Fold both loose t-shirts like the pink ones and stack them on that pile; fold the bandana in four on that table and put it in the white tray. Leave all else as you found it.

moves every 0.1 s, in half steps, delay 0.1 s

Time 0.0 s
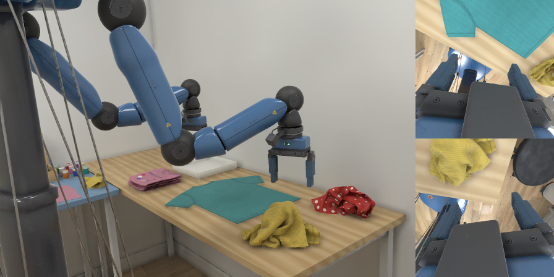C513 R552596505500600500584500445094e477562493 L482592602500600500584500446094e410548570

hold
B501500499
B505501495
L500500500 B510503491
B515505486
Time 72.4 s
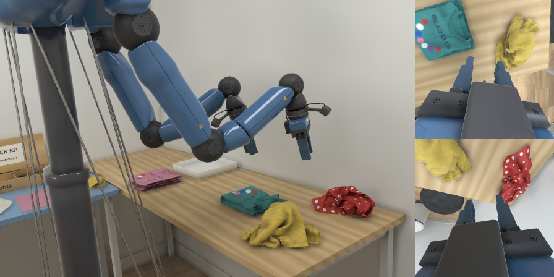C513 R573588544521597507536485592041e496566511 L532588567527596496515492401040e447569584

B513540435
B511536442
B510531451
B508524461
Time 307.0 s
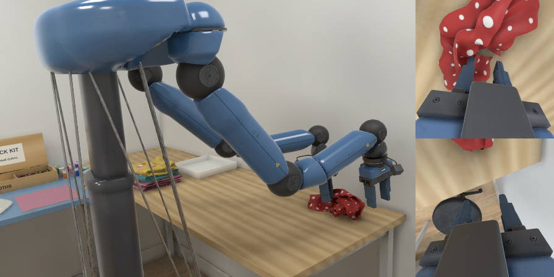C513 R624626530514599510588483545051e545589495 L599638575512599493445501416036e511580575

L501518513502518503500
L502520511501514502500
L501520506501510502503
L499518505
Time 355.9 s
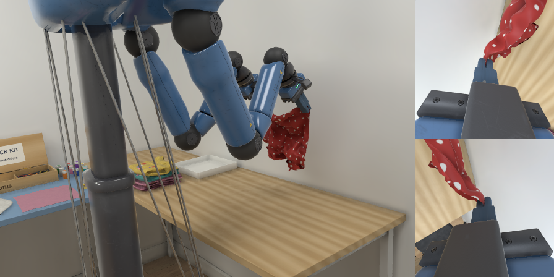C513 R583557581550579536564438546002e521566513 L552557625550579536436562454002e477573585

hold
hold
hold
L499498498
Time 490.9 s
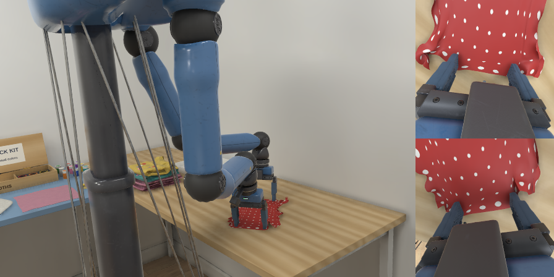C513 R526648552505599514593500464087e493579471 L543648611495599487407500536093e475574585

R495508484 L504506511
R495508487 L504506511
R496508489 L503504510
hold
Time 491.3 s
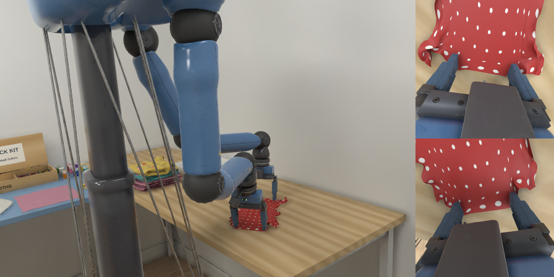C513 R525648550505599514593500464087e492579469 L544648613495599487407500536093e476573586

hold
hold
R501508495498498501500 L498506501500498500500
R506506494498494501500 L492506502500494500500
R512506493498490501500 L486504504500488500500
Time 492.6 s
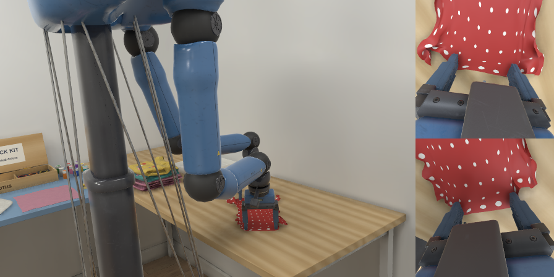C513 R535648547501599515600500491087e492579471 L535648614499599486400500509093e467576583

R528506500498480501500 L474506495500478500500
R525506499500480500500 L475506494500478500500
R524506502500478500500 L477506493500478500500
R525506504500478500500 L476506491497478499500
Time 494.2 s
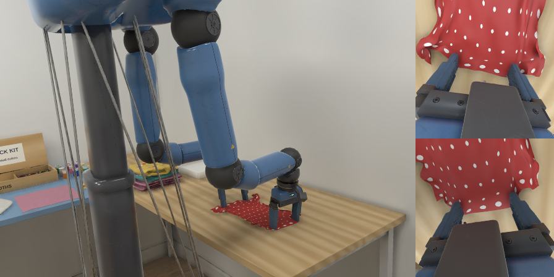C513 R555648552492599512585500552087e506578487 L516648606507599488415500448093e445579570

R504504502 L497506495499496498500
hold
hold
R500494500 L499496498
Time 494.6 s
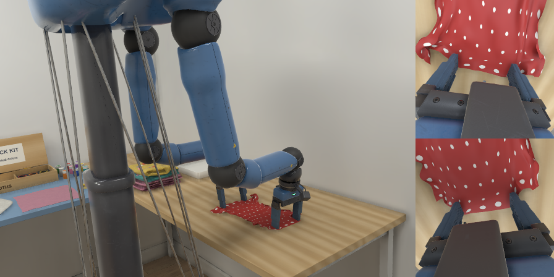C513 R556648553492599512584500555088e507577488 L515648605508599489417500445093e444579570

R500482500500500500493 L499484498500500500496
R500472500500506500500 L499472498
R495468499501512502485 L494468494499498498489
R484470496503520501500 L485470486498494497500
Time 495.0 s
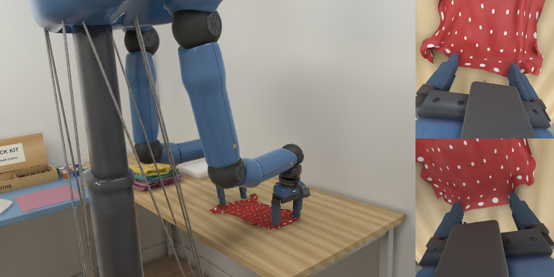C513 R556644553492599512585500553081e506578488 L515644605508599489417500444093e443579569

R475474494503526501490 L477474481496494498481
R473482493503528501500 L473482479497494499500
R473490493503530501489 L475490478497494499490
R473498493503530501500 L475498478496494498500
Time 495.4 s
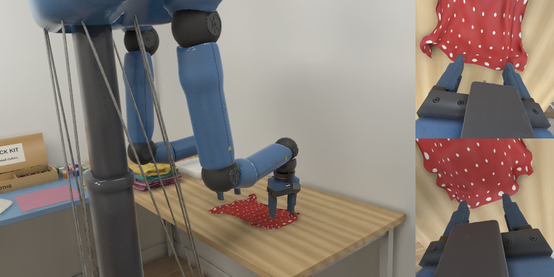C513 R551638552494599515593500537063e502579483 L511639601510599487419500441073e438579566

R475500494503530501490 L476500479496494498491
R476502495503530501500 L477502481499494498500
R475502494503528501492 L477502481499494498492
R478502494503526501500 L480502482496496498500
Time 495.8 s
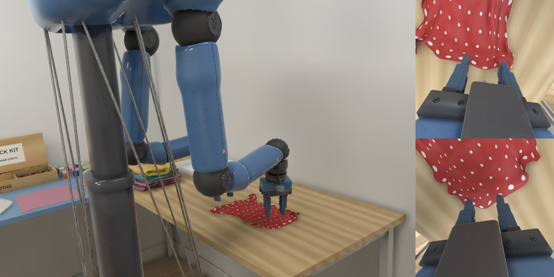C513 R546638550498598518599500514042e497579478 L505638596512598486422500437054e431577562

R481504495503522501496 L484504484496496498497
R486504496503516501500 L486504488
R492504498503512501500 L490504492500498500500
hold
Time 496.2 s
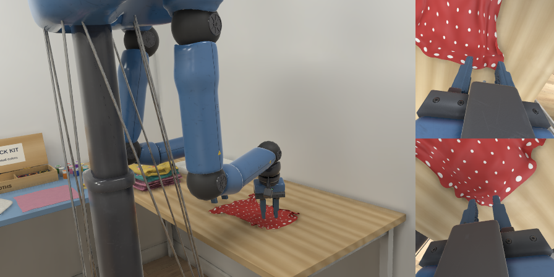C513 R542639549501598520600500497030e493579473 L502639593514598484424500435043e427576559

hold
hold
R500506500500504500503 L499504503500500500503
R497512499498510501505 L498510504500498500508
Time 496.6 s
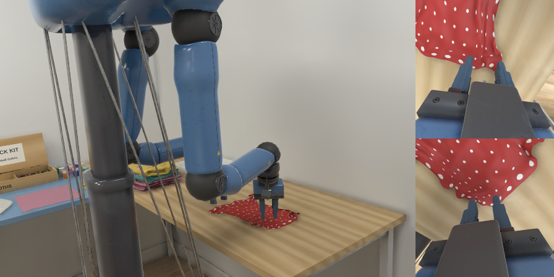C513 R541639549501598521600500495030e493579473 L501639592514598484424500434043e426576558

R497518499498514501500 L498516504
R499520498500516500500 L498520504
R501520497500512500500 L498520504
R500520500 L498518501
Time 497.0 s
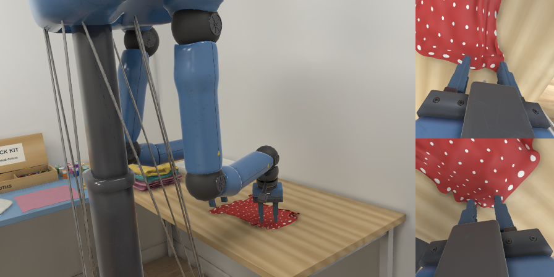C513 R541643549503598520599500485035e493579472 L501643593514598484425500434051e426576558

R501514502 L499514498
R500510500 L500510500
hold
hold
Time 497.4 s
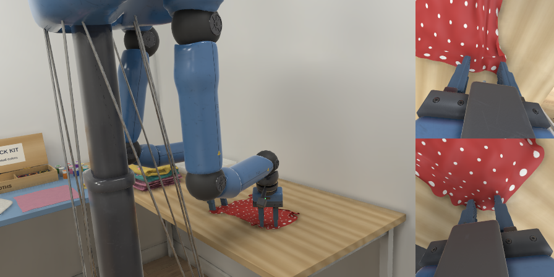C513 R541646549503598520599500483035e493579473 L500646593514598485425500434051e427576558

hold
R500502500 L499504498
R499508498 L501510497
R499510498 L501510497
R498508501 L502508499
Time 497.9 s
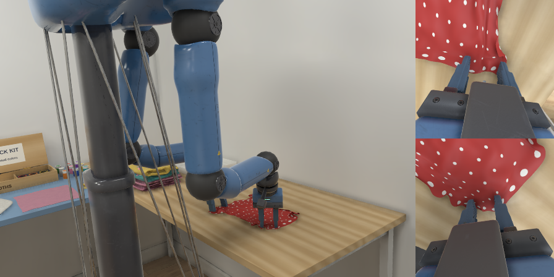C513 R541647549503598520599500483035e493579473 L500647593514598485425500434051e427576558

hold
L500506500
L500504500
hold
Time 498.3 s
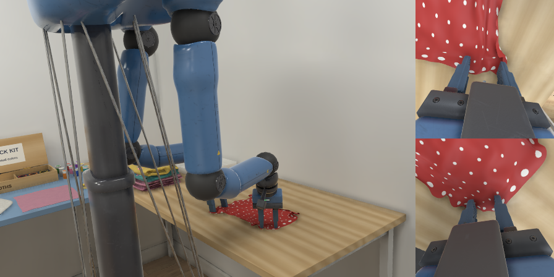C513 R541647549503598520599500483035e493579473 L500647593514598485425500434051e427576559

hold
hold
R499506498500496500500
R498506497502488499500 L500504500499502498500
R496506493502478499505 L497504499499504498505
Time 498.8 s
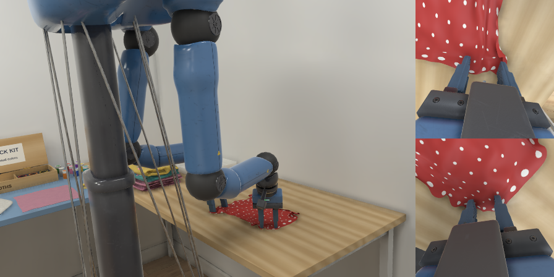C513 R541647549503598520599500484035e493579473 L500647593514598485425500434051e427576558

R494506490500470500500 L497504499500504500500
R494508490498466501508 L496506498500504500509
R492508491498466501500 L495504499500504500500
R491508489500468500505 L493506500500504500512
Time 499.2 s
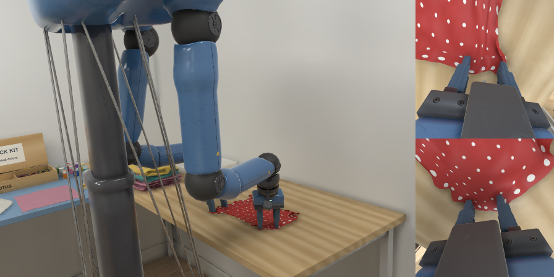C513 R540647548499598521600500505043e492579472 L500647593514598484423500436051e427576558

R493508488500472500500 L495506499500504500500
R493508488498474501505 L495506499500504500504
R493508488498476501500 L495506499500504500500
R495508487500478500506 L495506499500504500504
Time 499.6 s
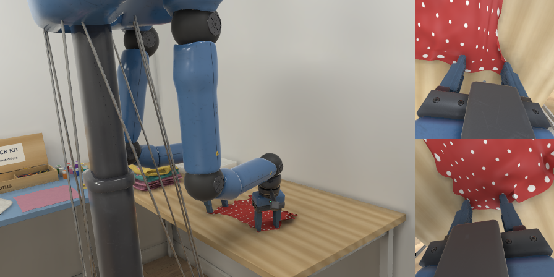C513 R539647546494598521597500526052e492579472 L499647593513598483421500438066e427576558

R495508487500478500500 L495506499
R493508488497480499506 L495506499500502500503
R494508490497482499500 L495506499500504500500
R496508489500484500506 L495506499500504500504
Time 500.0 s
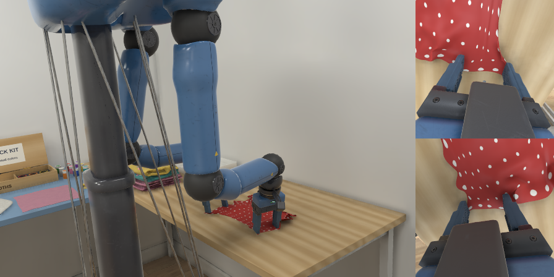C513 R538647544491598519591500541064e492579472 L498647593513598483420500440073e427576557

R495508487500486500500 L495504499
R495508487498486501507 L495506499500502500504
R495508487498488501500
R496508489500488500506 L496506500500502500504
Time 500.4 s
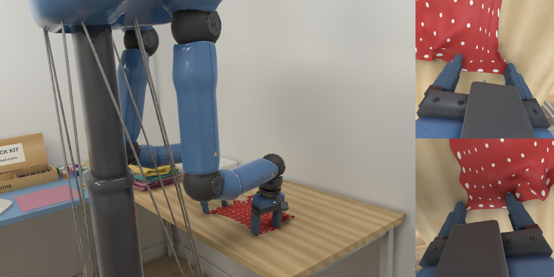C513 R537647542489598518586500551077e491579471 L497647592512598483419500442080e426576557

R495508487500488500500 L495506499500504500500
R495508487497490499507 L495506499500504500504
R495508487497492499500
R496508489500492500503 L497504499
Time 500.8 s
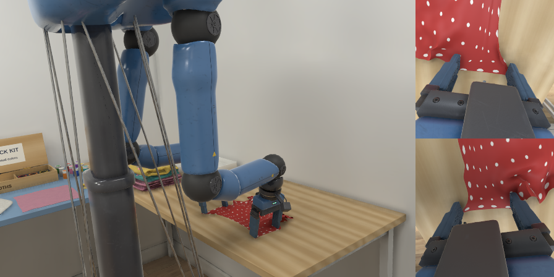C513 R536647540488598517581500558089e490579471 L497647592512598482417500444086e426575557

R497508490500494500500 L496506500
hold
hold
L500506500500502500503
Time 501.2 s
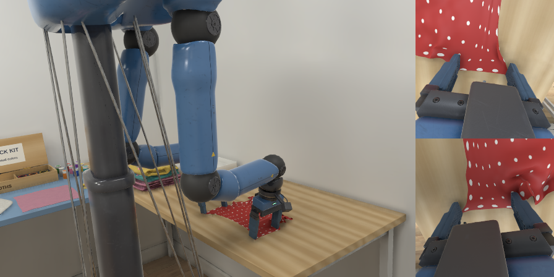C513 R535647538487598517579500561092e490579470 L496647592512598482417500444086e426575556

hold
hold
hold
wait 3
R500508496 L498506501501500502500
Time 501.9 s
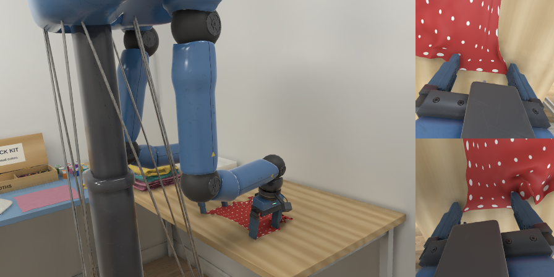C513 R535647538487598517579500561092e490579470 L496647592512598482417500444089e426575556

R501508495 L497506502
R501508495 L498506504
R502508492 L496508505500498500500
R502508492 L496508505
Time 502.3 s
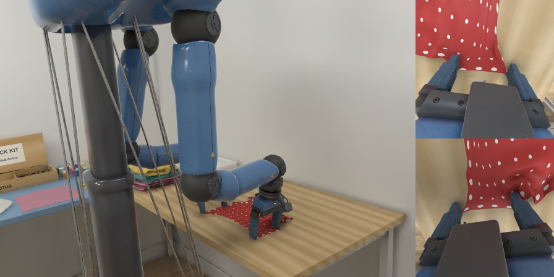C513 R535647538487598517579500561092e490579470 L496647593512598483417500444089e426575556

R503510494 L496508505
R503510494499502498500 L496508505
R505510492 L494508506501500502503
R505510492 L494508506
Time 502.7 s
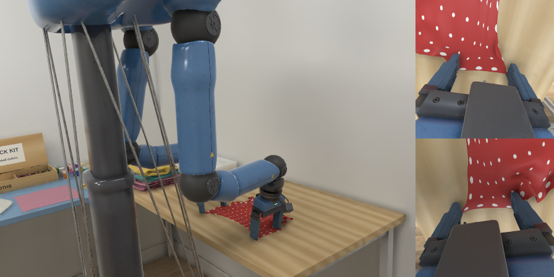C513 R536647537487598517580500561092e489579470 L495647593512598483417500444089e426575556

R503508494 L496508505
R503508494 L498508504500498500500
hold
hold
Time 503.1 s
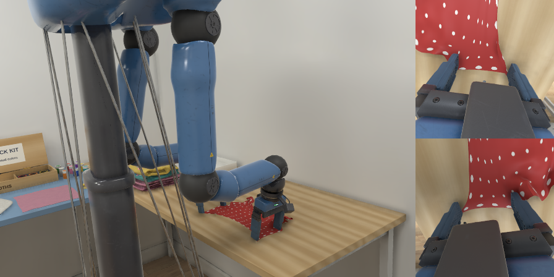C513 R537647536487598517580500560092e489579470 L494647594512598483418500443092e426575555

hold
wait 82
R501494497 L498494501
R500480496500502500500 L499480503500502500500
R495470499500512500500 L509470504500510500500
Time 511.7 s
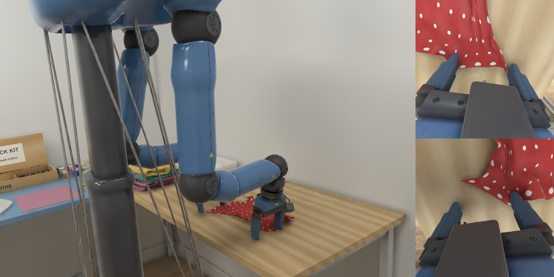C513 R537646536488598517580500560092e489579469 L494646594512598483418500443092e426575555

R487470498500522500500 L519468505500520500500
R475474496500528500500 L536474509500526500500
R465480495500530500500 L551480516500530500500
R464488498500532500500 L558488515500530500500
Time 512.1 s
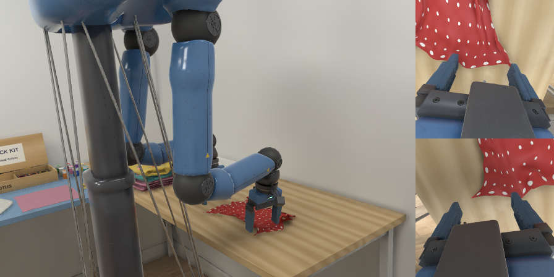C513 R533640535491598518589500546092e486578465 L500640596509598481410500457092e430577559

R467492503500532500500 L557492510500530500491
R470494508500532500500 L552494506500530500500
R471496510500532500495 L548494502500532500484
R471498515501532502500 L547496498500530500500
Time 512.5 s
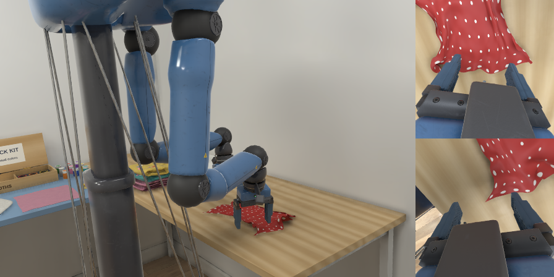C513 R525638536496598520598500522092e483577459 L512638598504598480402500479077e440579568

R471498517501532502491 L548496495500530500492
R472498519500532500500 L547498493499530498500
R474498520500532500488 L543498491499530498492
R477498523501534502500 L539498487500530500500
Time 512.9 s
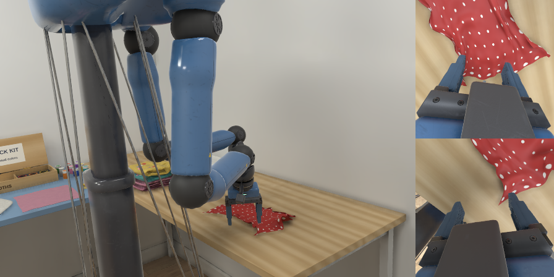C513 R519638540501598520600500498080e485577455 L523638597499598479400500503062e450579573

R479498524501534502500 L534498482500530500500
R482500525500532500500 L526500480500530500500
R485500525500532500500 L520500479500530500500
R487500526500532500500 L520500479499530498500
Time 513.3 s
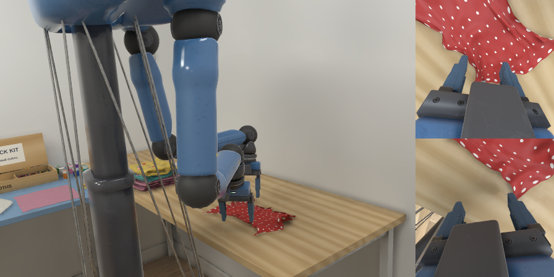C513 R515638545506598520596500472080e489577456 L529638593494598480404499526060e458579576

R491500528500532500500 L519500477499530498497
R496502533501532502500 L518502475500530500500
R499502533501532502500 L516502476500530500500
R500502532500532500500 L516502479500532500500
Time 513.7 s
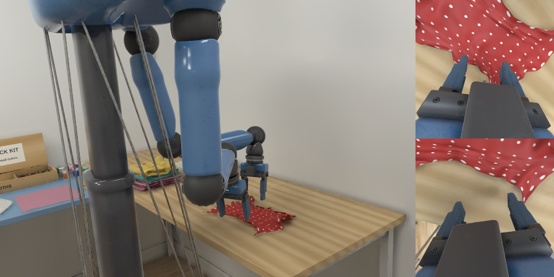C513 R513638552510598518586500449080e492578462 L534638588490598482412500548060e462578576

R503502533500534500500 L517502478500532500500
R506504534500532500500 L515504477500530500500
R506504534500532500500 L513504478500528500500
R508506530500528500500 L509506481500526500500
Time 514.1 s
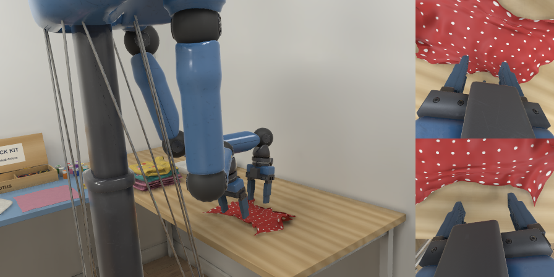C513 R514639559515598515571500429080e494579470 L537639583486598485426500568057e467577576

R512510528500524500500 L504510484500524500500
R512510523500520500500 L501510486499518498500
R509508515500512500500 L500508488499512498500
R504504507500506500500
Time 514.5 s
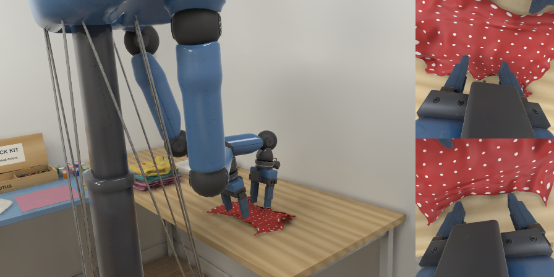C513 R516641565517598512557500418080e495579478 L538641580484598487438500579057e469577575

hold
L500500500500500500500
hold
R500500500
R505500504 L503500505
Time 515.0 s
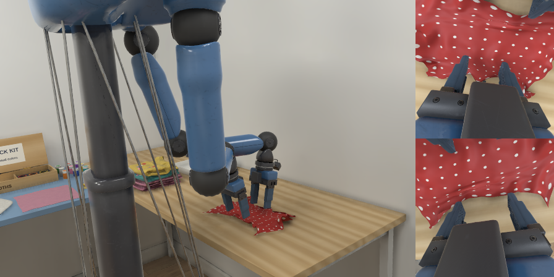C513 R517641565517598511556500417080e495579480 L538641579484598488440500580057e469577575

R508502509 L506502510500498500500
R513504513 L511504514500496500500
R514508515500498500500 L512508516500494500497
R512510512 L508512514500494500500
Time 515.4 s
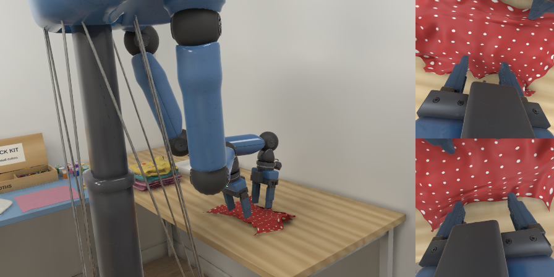C513 R519642568517598511556500417080e496579482 L540642581484598487438500578057e470576576

R507512508 L505512509500496500500
R501514502 L502512503500498500500
R500514500502500499500 L500514500
R499512498 L499512498
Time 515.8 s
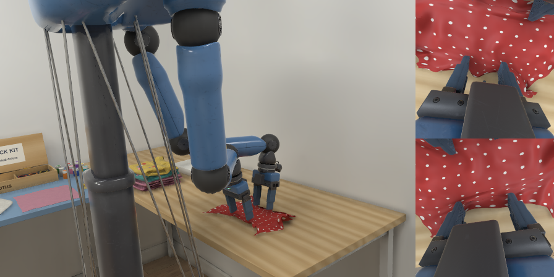C513 R520645569517598512557500418080e496579484 L541645583484598487436500577054e472576577

R499508498 L499508498
R500504500
R500502500500500500497 L500502500
R500500500
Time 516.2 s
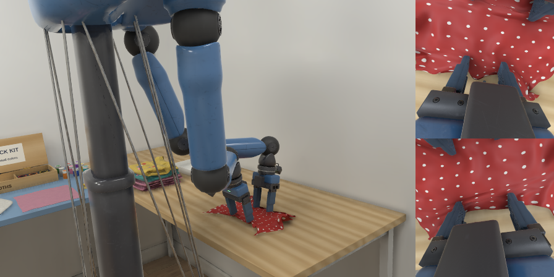C513 R520646569517598512557500418080e496579484 L541646583484598487436500577054e473576576

hold
hold
hold
hold
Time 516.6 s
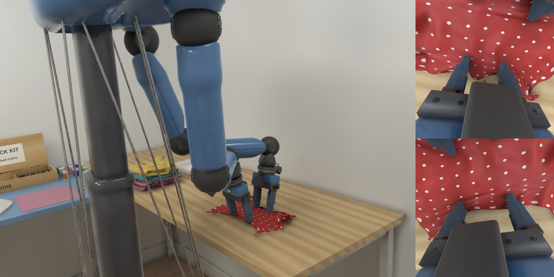C513 R520646569517598512557500418077e496579484 L541647583484598487436500577054e473576577

hold
R500502500 L500502500
R500508500 L500506500
R500510500 L500506500
R500506500
R500506500
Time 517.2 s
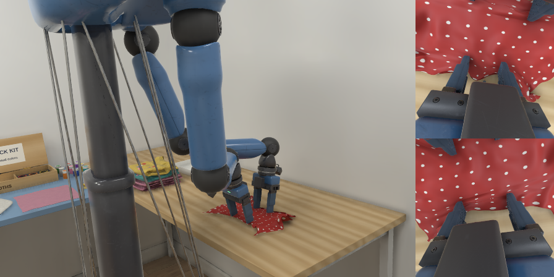C513 R520647569517598512557500418077e496579484 L541647583484598487436500577054e473575577

L500504500
hold
R500504500
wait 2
R499504498501498502500 L501504502498498501500
R498504497501494502500 L502504503498496501500
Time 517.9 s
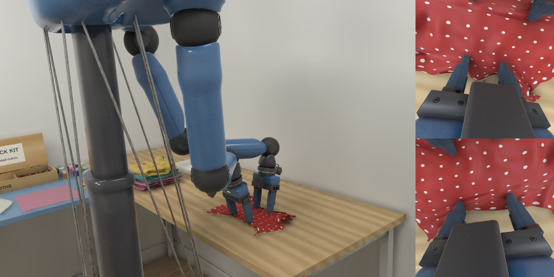C513 R520647569517598512557500418077e496579484 L541647583484598487436500577054e473575577

R499506494500492500500 L505504509500492500504
R499506491500488500500 L507504512500490500500
R498506489498486501500 L508506514500488500506
R499506487499486503500 L509506515500488500500
